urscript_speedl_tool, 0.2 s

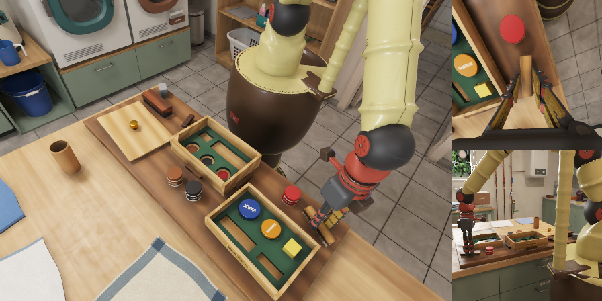R 277 565 277, 0 100 1, 91 0 42, 25. Camera 1505, 6 76 65, 100 -8 0

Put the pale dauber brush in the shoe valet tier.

speedl(in_tool([0.001, -0.001, -0.059, -0.01, 0.01, 0.00]), a=5)
rq_move(224)
